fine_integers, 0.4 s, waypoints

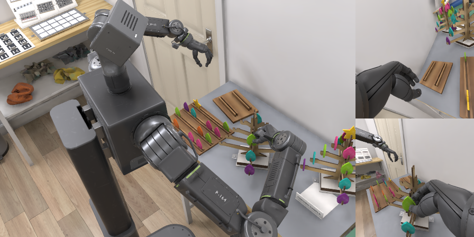R 424 -133 185, -40 55 -73, 79 61 2, 1, tips 11 34 103, 18 47 105, 4 48 106, -10 61 102, -23 63 92. L 517 357 182, -2 -21 -98, -82 57 -11, 14, tips 10 -28 104, 18 -55 105, 3 -54 105, -10 -61 102, -23 -63 92. Base. Camera -123 -820 1139, 27 68 -69, 87 -48 -13
42351,-13274,18548,-10649,-21968,-4501,70,1097,3389,10332,1839,4651,10488,365,4788,10589,-1048,6122,10236,-2323,6330,9206,51701,35742,18195,13824,-26843,2670,1380,1043,-2797,10382,1769,-5458,10523,310,-5414,10490,-1050,-6132,10235,-2312,-6339,9201,0,0,0

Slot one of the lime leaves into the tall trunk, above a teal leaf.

42369,-13338,17532,-10660,-21979,-4483,0,1147,3776,10210,1802,4315,10373,367,4599,10502,-1047,6121,10233,-2318,6341,9206,51699,35734,18197,13823,-26841,2683,1383,1030,-2806,10379,1771,-5454,10524,307,-5418,10487,-1045,-6190,10228,-2311,-6353,9201,10,-15,0
